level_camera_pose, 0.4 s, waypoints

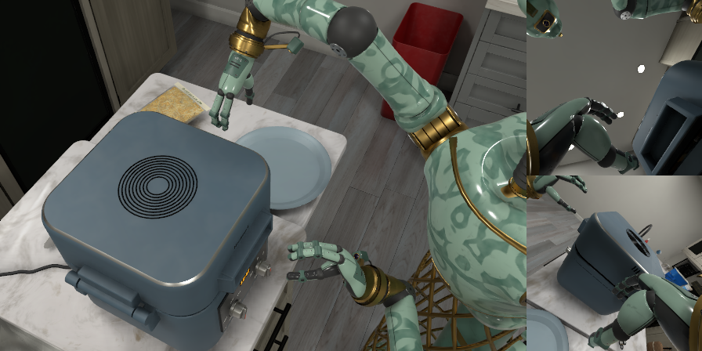R -53 714 717, 0 100 0, -59 0 -80, 68, tips 13 -1 105, 18 79 105, 3 80 105. L 46 718 395, -100 0 -3, 0 100 0, 63, tips 13 -1 104, 18 -77 105, 4 -77 105. Camera 975, 0 78 62, 100 0 0
R487679429500600500441500420068t500500500i500500500m500500500 L511680349400500497500600500063t500500500i500500500m500500500

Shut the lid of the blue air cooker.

done
